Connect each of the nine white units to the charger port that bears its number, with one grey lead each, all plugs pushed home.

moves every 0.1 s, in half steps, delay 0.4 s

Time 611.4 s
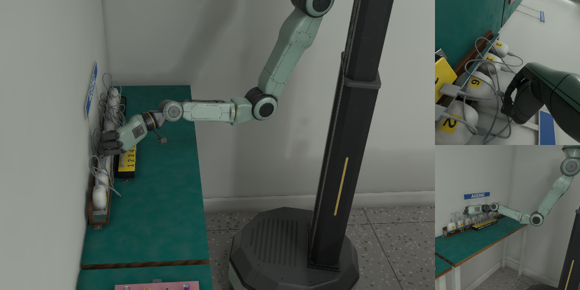C534 R413740605405529508490493401000t522546629i525562631m508553577r486552568e549728662

R500500502504492512500
R500502500503492510500
R500502500503492508500
R500500500503494506500
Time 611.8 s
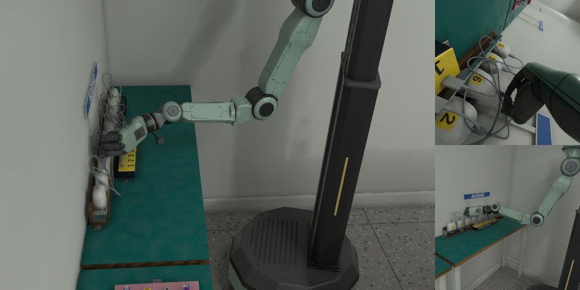C534 R413739604402521502497496400000t522546629i525562631m508553577r486552568e549728664

hold
R500500500500500502500
hold
hold
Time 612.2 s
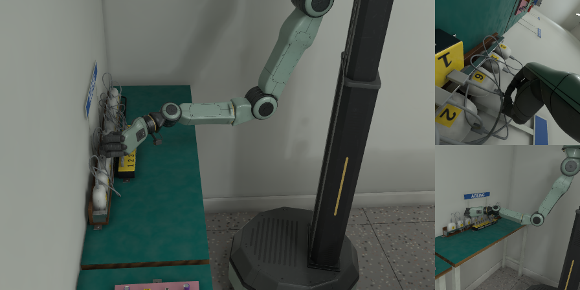C534 R413739604401514497503498400000t522546629i525562631m508553577r486552568e549728664

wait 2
R500502500
R498504500
R498504500
R500504500
R500504500
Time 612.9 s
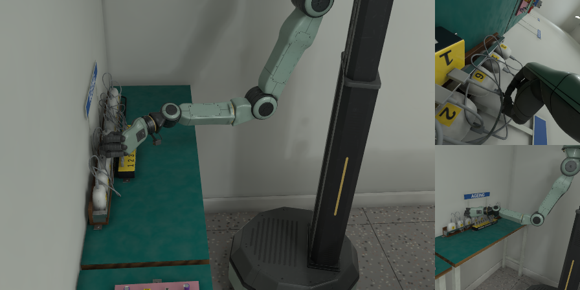C534 R413740604401514497503498400000t522546629i525562631m508553577r486552568e549728664

R500506500
R500508500
R500510500
R502514500t501505497i501495497
